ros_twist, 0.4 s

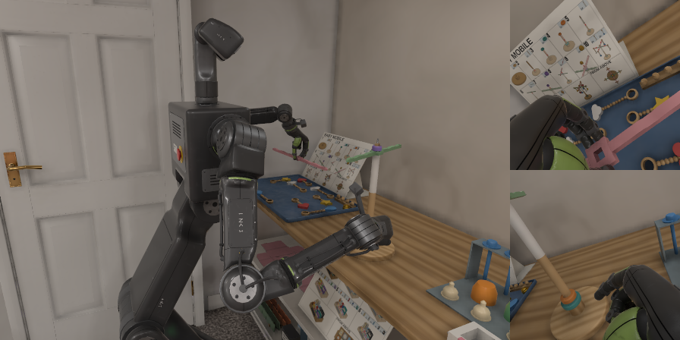R 398 -254 971, 19 85 -49, 98 -19 4, 47, tips 15 4 125, 16 89 126, 6 43 74, -10 40 66, -21 39 60. L 546 369 1029, -8 5 -100, -97 -23 7, 26, tips 17 -24 125, 21 -66 125, 4 -65 124, -10 -40 66, -21 -39 60. Base. Camera -236 -947 1383, 38 89 -27, 92 -39 0

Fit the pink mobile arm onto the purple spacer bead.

right_twist: {linear: {x: 0.000, y: 0.000, z: 0.000}, angular: {x: 0.00, y: 0.00, z: 0.00}}
right_gripper: {position: 0.047}
right_thumb: {thumb_x: 0.000, thumb_y: 0.000, thumb_z: 0.000}
right_index: {index_x: 0.000, index_y: 0.000, index_z: 0.000}
right_middle: {middle_x: 0.000, middle_y: 0.000, middle_z: 0.000}
right_ring: {ring_x: 0.000, ring_y: 0.000, ring_z: 0.000}
right_little: {little_x: 0.000, little_y: 0.000, little_z: 0.000}
left_twist: {linear: {x: -0.072, y: -0.133, z: 0.245}, angular: {x: 0.13, y: 0.11, z: 0.37}}
left_gripper: {position: 0.012}
left_thumb: {thumb_x: 0.000, thumb_y: 0.000, thumb_z: 0.000}
left_index: {index_x: 0.000, index_y: 0.000, index_z: 0.000}
left_middle: {middle_x: 0.000, middle_y: 0.000, middle_z: 0.000}
left_ring: {ring_x: 0.000, ring_y: 0.000, ring_z: 0.000}
left_little: {little_x: 0.000, little_y: 0.000, little_z: 0.000}
cmd_vel: {linear: {x: 0.000, y: 0.000}, angular: {z: 0.000}}
